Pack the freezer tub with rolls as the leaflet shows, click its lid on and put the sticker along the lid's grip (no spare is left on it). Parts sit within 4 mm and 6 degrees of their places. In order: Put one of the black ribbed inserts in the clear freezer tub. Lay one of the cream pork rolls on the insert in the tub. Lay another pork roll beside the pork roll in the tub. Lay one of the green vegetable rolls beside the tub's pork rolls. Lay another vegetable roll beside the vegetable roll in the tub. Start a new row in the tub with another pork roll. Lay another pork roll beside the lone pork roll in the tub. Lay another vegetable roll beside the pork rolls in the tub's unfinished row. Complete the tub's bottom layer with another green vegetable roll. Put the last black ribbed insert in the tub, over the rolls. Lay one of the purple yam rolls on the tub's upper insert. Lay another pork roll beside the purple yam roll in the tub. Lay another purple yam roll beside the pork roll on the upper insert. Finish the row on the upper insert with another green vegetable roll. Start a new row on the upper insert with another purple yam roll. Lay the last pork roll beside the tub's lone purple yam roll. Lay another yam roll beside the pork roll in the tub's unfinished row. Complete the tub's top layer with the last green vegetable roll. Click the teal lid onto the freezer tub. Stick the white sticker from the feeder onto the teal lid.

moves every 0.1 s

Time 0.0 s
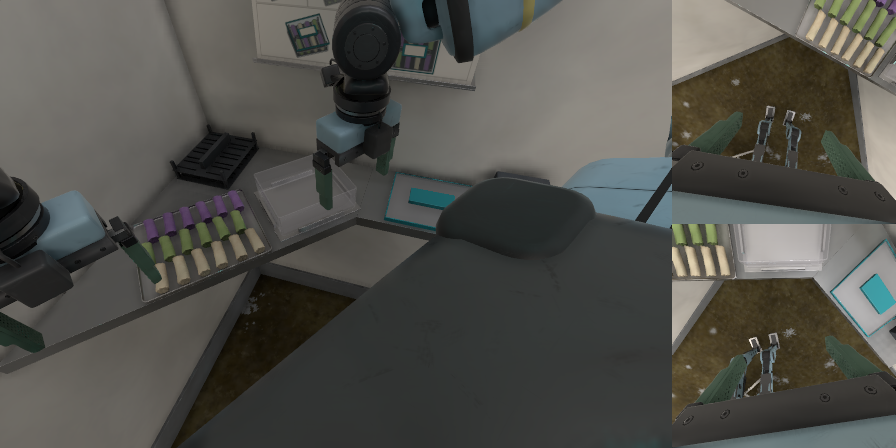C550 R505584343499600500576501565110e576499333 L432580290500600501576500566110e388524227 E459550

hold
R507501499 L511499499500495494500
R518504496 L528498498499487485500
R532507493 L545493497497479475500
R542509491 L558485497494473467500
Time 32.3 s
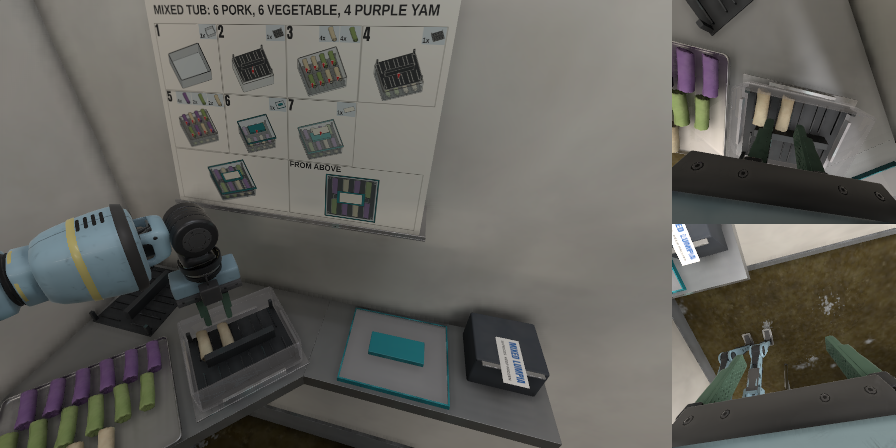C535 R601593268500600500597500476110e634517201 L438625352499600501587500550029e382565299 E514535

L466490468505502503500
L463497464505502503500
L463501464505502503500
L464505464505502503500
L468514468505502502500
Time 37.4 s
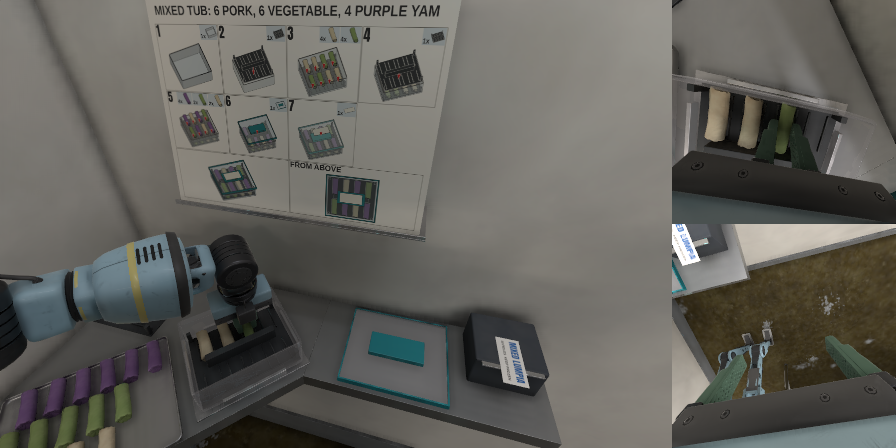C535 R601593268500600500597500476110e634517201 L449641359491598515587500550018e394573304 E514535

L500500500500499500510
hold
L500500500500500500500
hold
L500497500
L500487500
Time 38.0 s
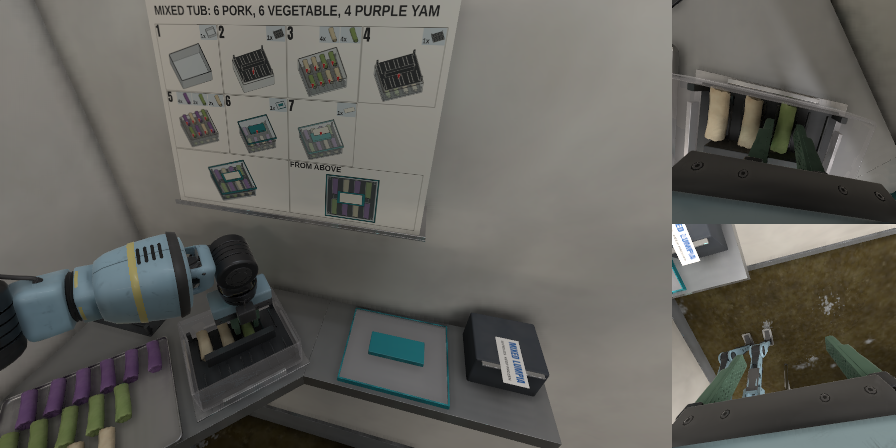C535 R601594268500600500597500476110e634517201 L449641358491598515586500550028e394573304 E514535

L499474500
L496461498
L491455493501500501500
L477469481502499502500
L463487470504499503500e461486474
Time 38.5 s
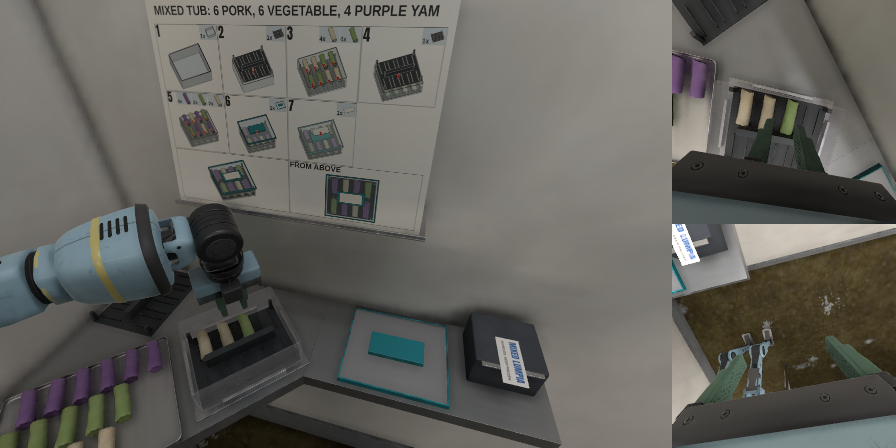C535 R601594268500600500597501476110e634517201 L444623355490598517586500551028e386566302 E514535

L456498464504499503500
L455500464504498503500
L456501464504498503500
L457501464504499503500
L457504464504499502500
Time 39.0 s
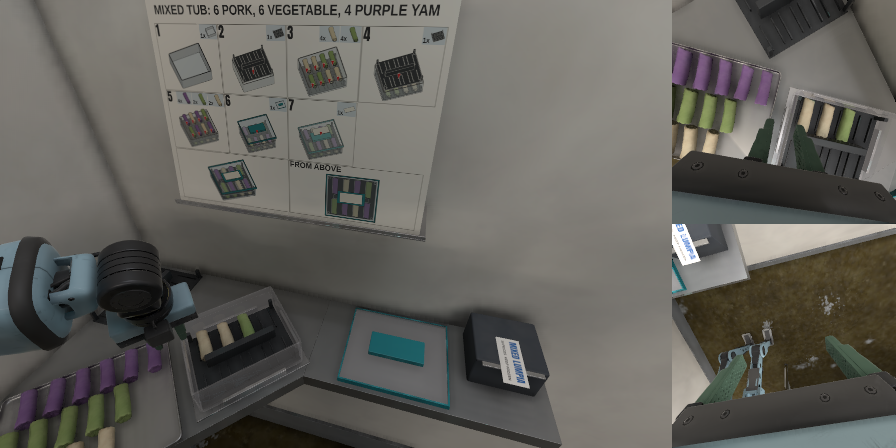C535 R601593268500600500597501476110e634517201 L421622335484595525585500553028e365559281 E514535

L457508464504498502500
L462517468504498503500
L468526474504499503500
L481529484
L493525494
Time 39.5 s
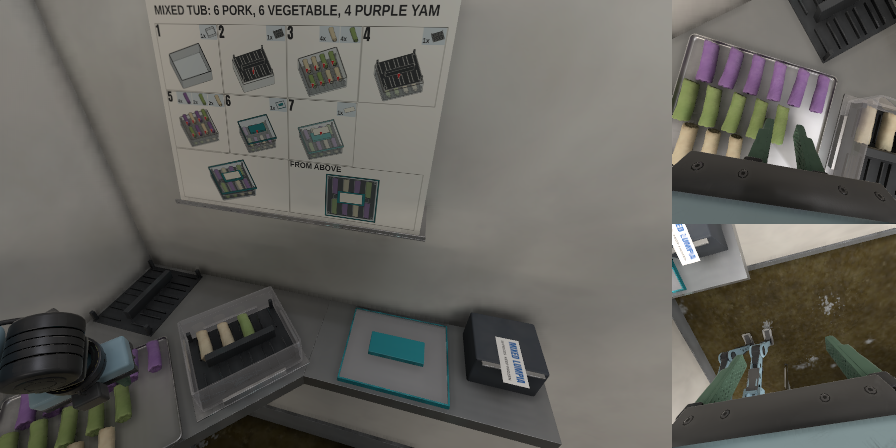C535 R601593268500600500597501476110e634517201 L403632321479593532584500555028e356553263 E514535

L499515499
L500505500
hold
hold
L500506501
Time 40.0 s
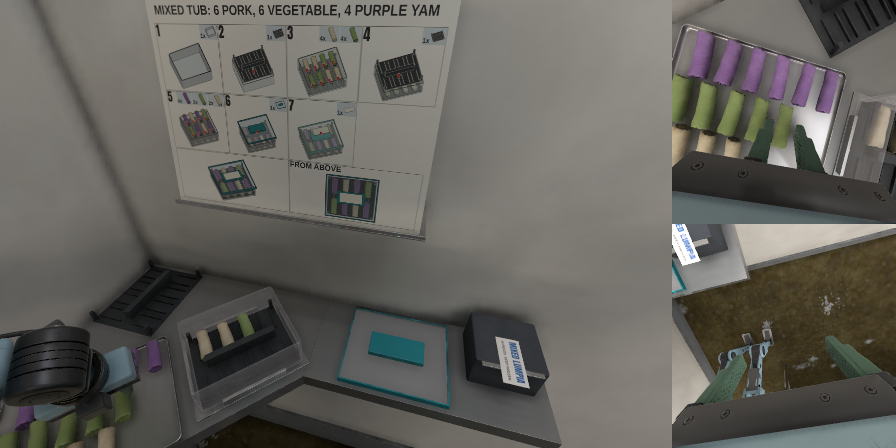C535 R601593268500600500597500476110e634517201 L403636320479593531584500555028e356554263 E514535

L500512502
L500515501
L500513500
L500507499
hold
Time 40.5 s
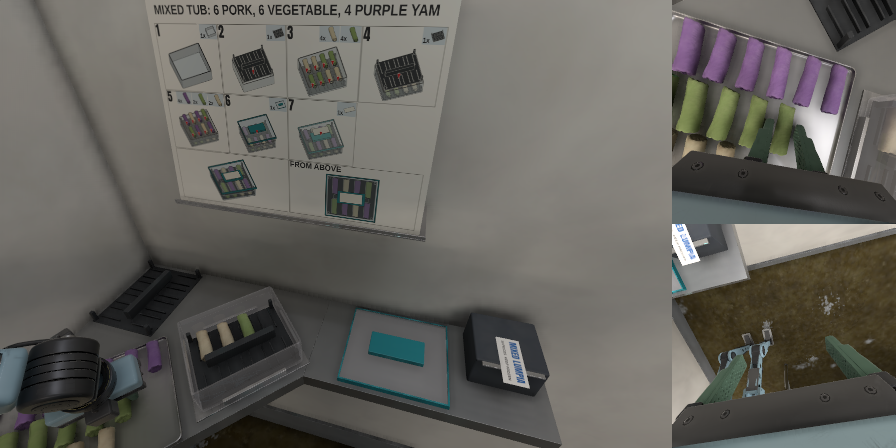C535 R601593268500600500597500476110e634517201 L403642320479593531584500555028e357556265 E514535

hold
hold
L500500500500500500497
hold
hold
L500500500500500500497
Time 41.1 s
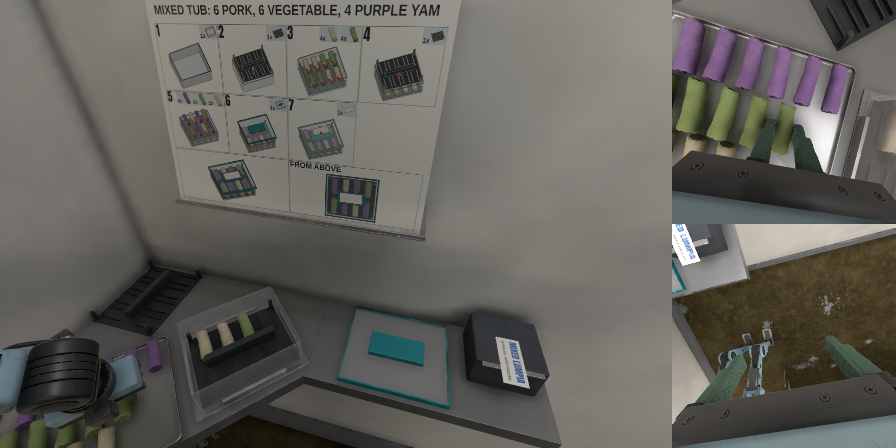C535 R601593268500600500597500476110e634517201 L403642320479593531584500555022e357556265 E514535

hold
L500500500500500500497
hold
hold
L500494500
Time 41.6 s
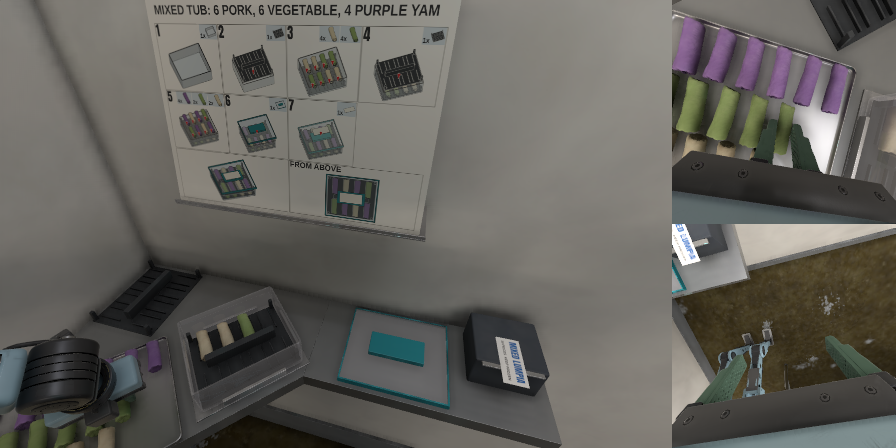C535 R601593268500600500597500476110e634517201 L403642320479593531584500555020e357556265 E514535

L500483501
L503470503500500500497
L507460506500500500496
L517461513500500500509
L528470522500501500497
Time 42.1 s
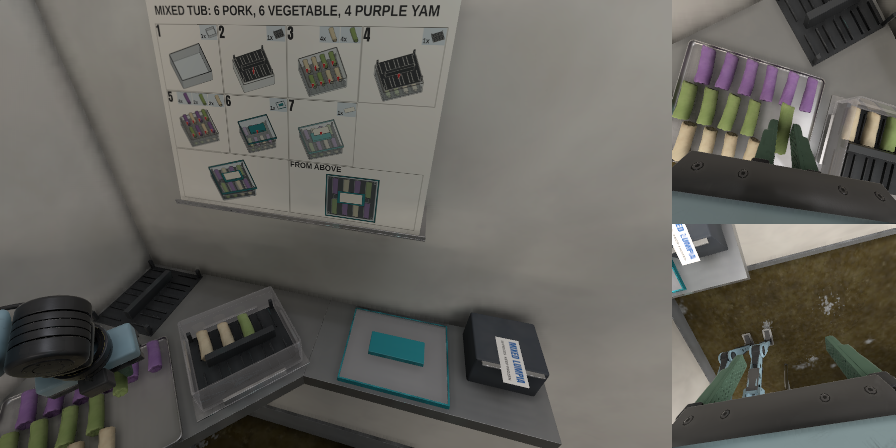C535 R601593268500600500597500476110e634517202 L406627323480593532584500555019e357553265 E514535

L537482529500501500496e520515541
L541491533500501501509
L542495533500501501509
L542499532500501500509
L541500532
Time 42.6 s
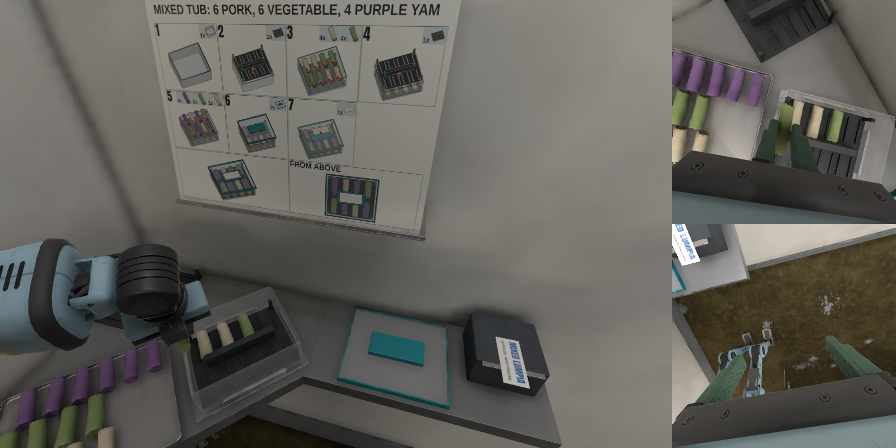C535 R601593268500600500597500476110e634517201 L430621341480593531585501553018e370562287 E514535

L542500532501501500500
L542500532501502500500
L542500533e540506531
L541501532e541503528
L539503531500501500500
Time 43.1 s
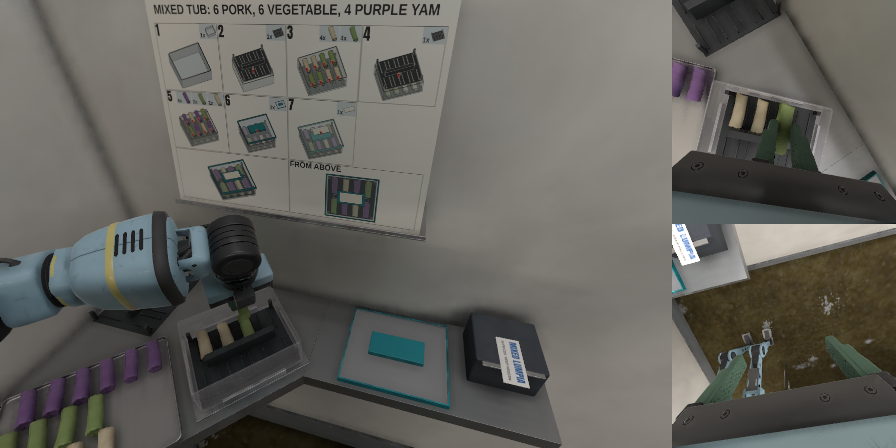C535 R601593268500600500597500476110e634517201 L452621359480593532586501552018e392567305 E514535

L531510523
L517520513
L506530505
L501536501501501499500
L500534499
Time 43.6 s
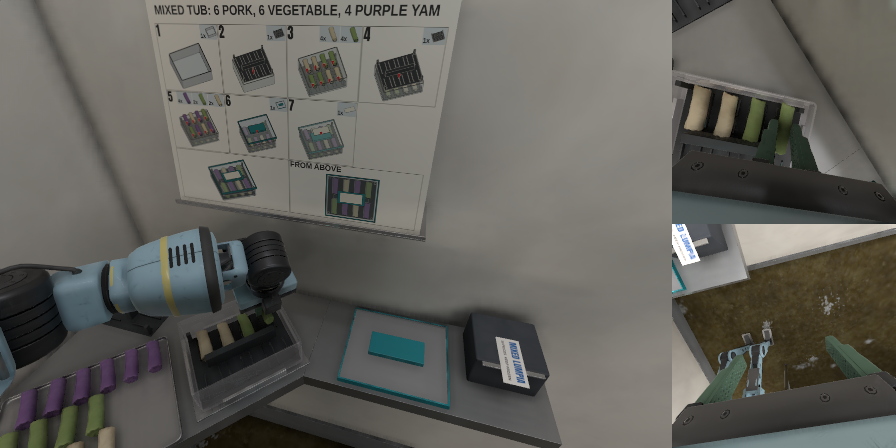C535 R601593268500600500597500476110e634517201 L459635364481593532586500550018e403573309 E514535

L499524499
L500513500e502502500
L500505500
hold
hold
L500500500500500500510
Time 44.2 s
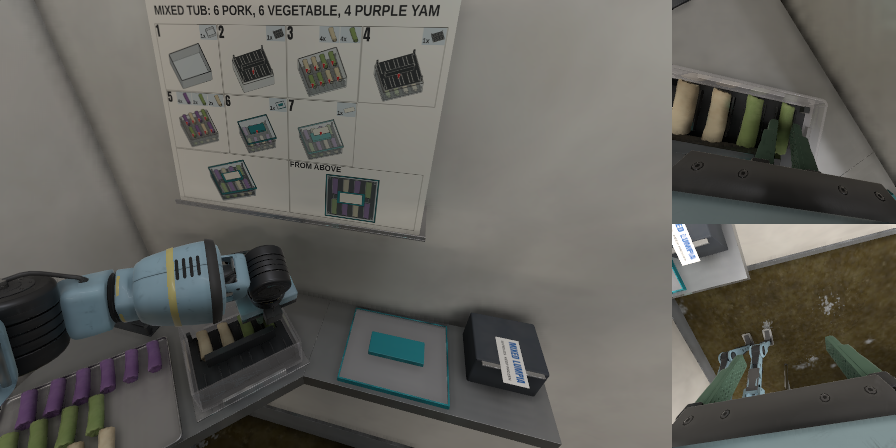C535 R601593268500600500597500476110e634517201 L459640364481593533586500550018e403576309 E514535

hold
hold
hold
L500498500
L500488500
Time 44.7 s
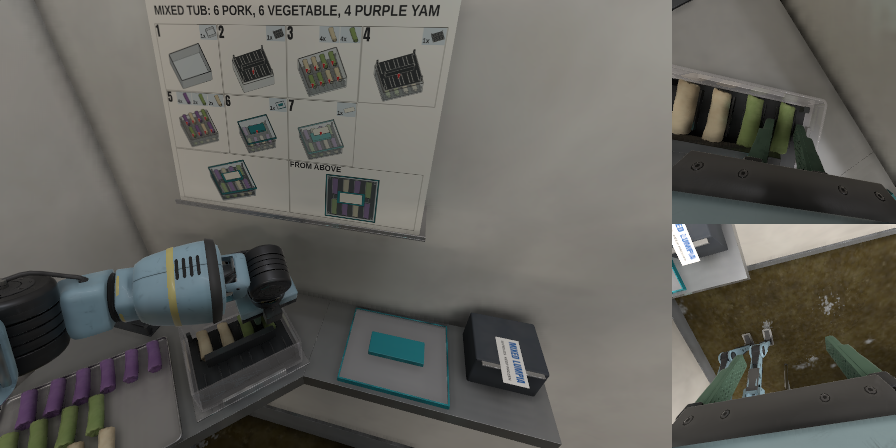C535 R601593268500600500597500476110e634517201 L459639364481593533586500550028e403575308 E514535

L499476499
L497463497499500500500
L492458492498500500500
L482470479496500498500
L470488465494500497500e461489481
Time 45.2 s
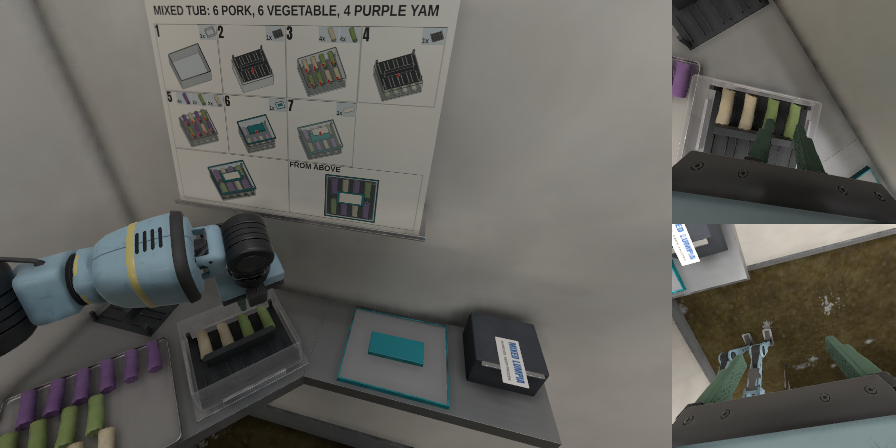C535 R601594268500600500597501476110e634517201 L453623357483594529587500550028e396569307 E514535

L464498459493501497500e456490475
L464500458493501497500
L464501457493501496500
L464501457493501496500
L464501457492501496500
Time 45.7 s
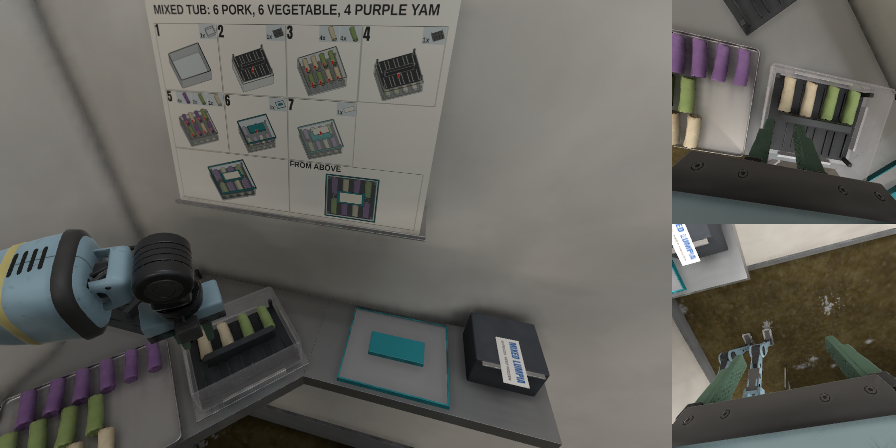C535 R601593268500600500597501476110e634517201 L434622335490598518588500548028e374564291 E514535

L464501457492501497500
L464501457493501497500
L464502457494501497500
L465505459494501497500
L466509459493501496500
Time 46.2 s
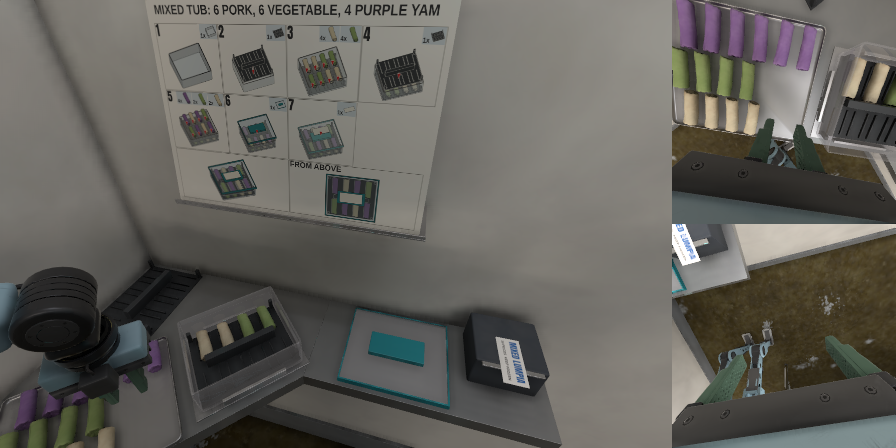C535 R601593268500600500597501476110e634517201 L415624312496600507589500546028e357553267 E514535

L470519463493500496500
L476528470494500497500
L485529483
L495523495
L500514499499500500500
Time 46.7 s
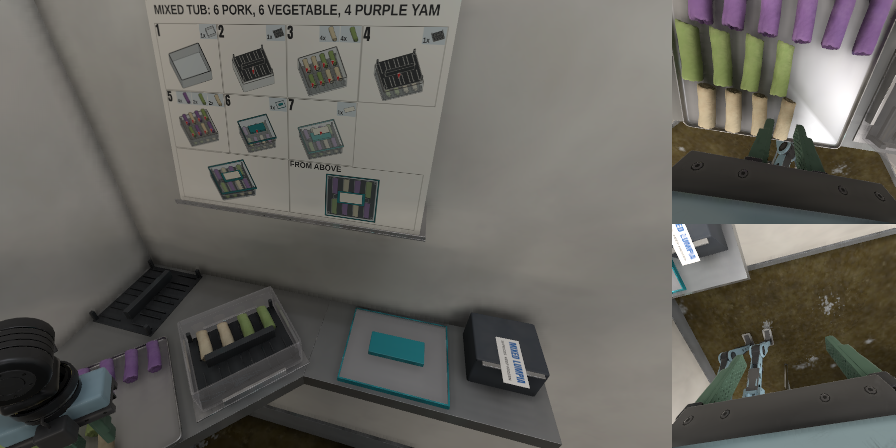C535 R601593268500600500597500476110e634517201 L406637302500600500589500546028e354548256 E514535

hold
hold
hold
L500506500
L501512500
L501515500
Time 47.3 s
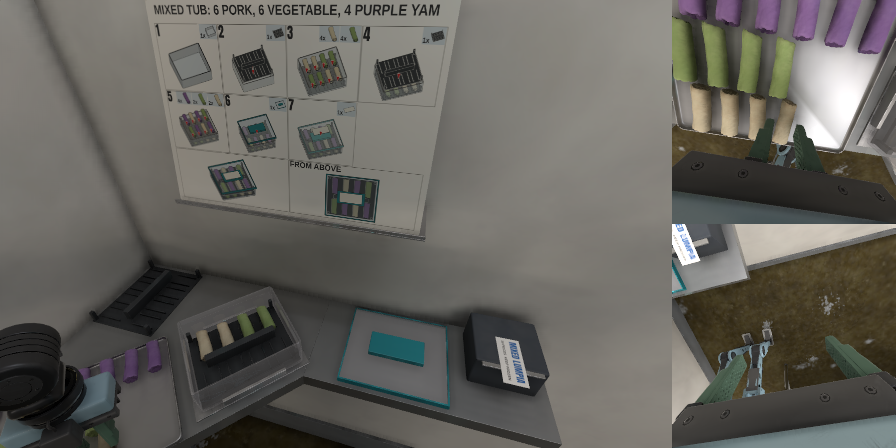C535 R601593268500600500597500476110e634517201 L406640302500600500589501546028e354550258 E514535

L500512501
L500507500
hold
hold
L500500500
L500500500500500500497
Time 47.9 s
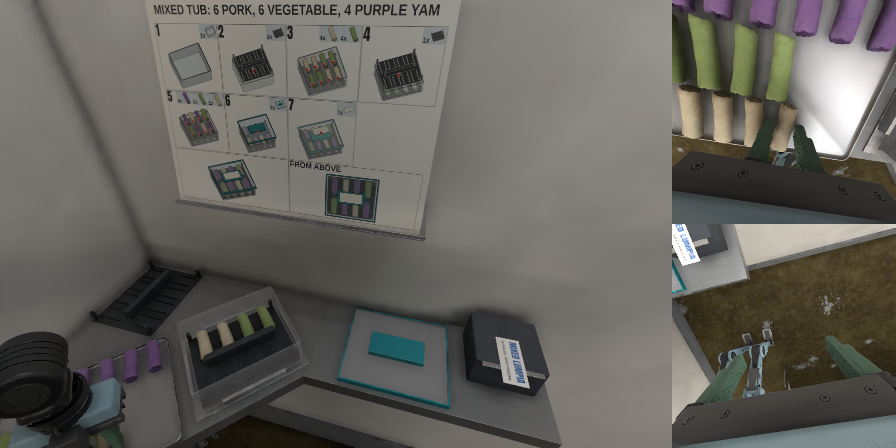C535 R601593268500600500597500476110e634517201 L407643302500600500589501546028e355551259 E514535

hold
L500500500500500500497
hold
L500500500500500500497
hold
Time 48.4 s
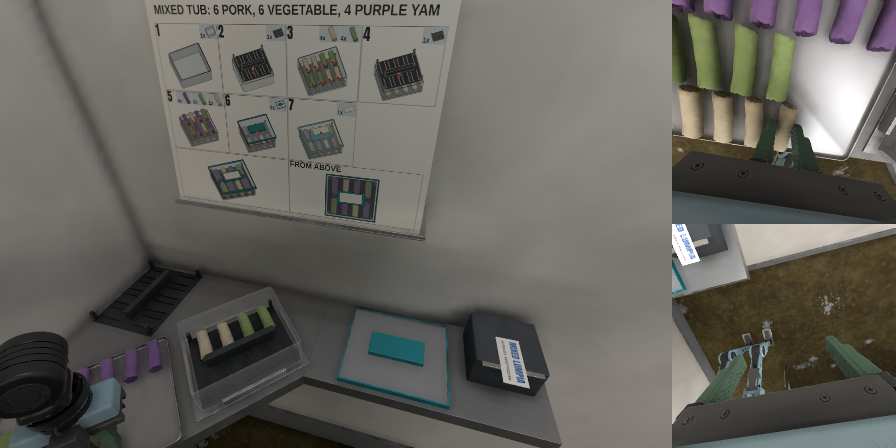C535 R601593268500600500597500476110e634517201 L407643302500600500589501546021e355551259 E514535

L500498500
L500488500
L501475501
L506463505500500500497
L514458510500500500496
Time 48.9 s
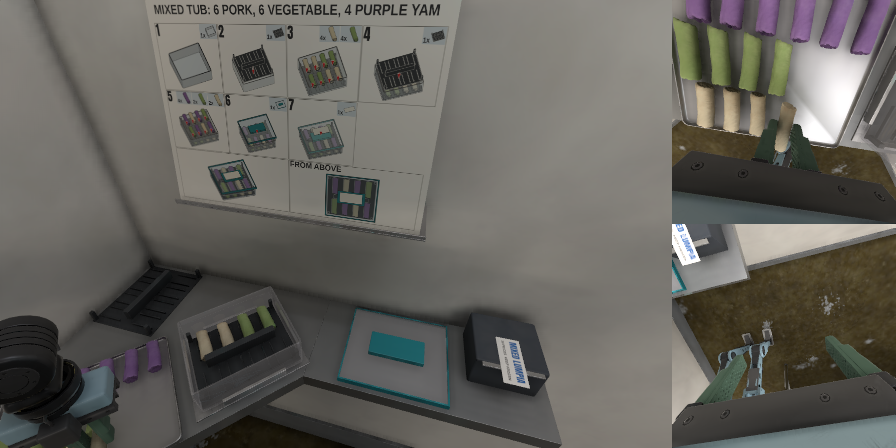C535 R601593268500600500597500476110e634517201 L408633303500600500589500546019e354548257 E514535

L526466519500499500509
L538478526500499500497
L544488531500499500496e521524550
L545494532500499500509e527522552
L546497532500499500509
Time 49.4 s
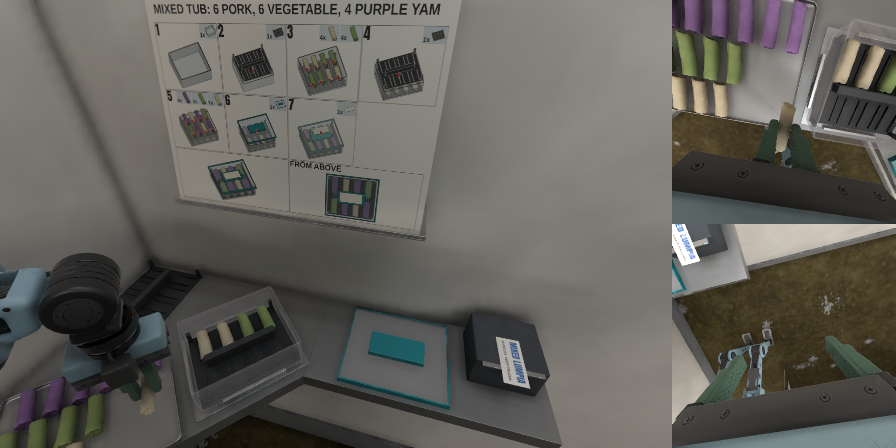C535 R601593268500600500597500476110e634517201 L427622316500600500588500547018e362557276 E514535

L546500530500499500509
L545501531
L546501532501499500500
L546500532
L545500531501499500500e543507533
